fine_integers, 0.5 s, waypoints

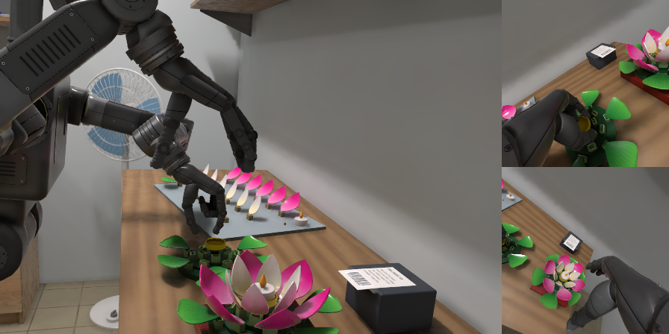R 329 -463 302, 0 0 -100, 100 0 0, 96, tips 15 -12 123, 21 106 124, 4 106 125, -13 107 122, -28 104 102. L 390 -167 98, 2 -24 -97, -99 15 -5, 15, tips 15 -26 124, 15 -68 125, 6 -43 74, -10 -40 66, -21 -39 59. Base. Camera 233 -1069 425, 26 94 -21, 97 -25 6
32873,-46305,30176,-22190,-22194,4,9600,1497,-1205,12306,2111,10565,12424,395,10632,12532,-1254,10668,12163,-2815,10436,10223,39009,-16732,9801,19389,-22722,2888,1493,1470,-2564,12400,1535,-6792,12526,647,-4322,7433,-954,-4022,6556,-2144,-3850,5911,0,0,0

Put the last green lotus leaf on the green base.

32905,-46174,30241,-22200,-22203,32,9600,1492,-1200,12307,2112,10562,12425,393,10631,12533,-1256,10666,12164,-2816,10434,10224,39619,4142,11185,15012,-25333,2281,1486,1482,-2552,12399,1444,-6848,12520,641,-4339,7365,-955,-4022,6569,-2072,-3854,5885,0,4,1
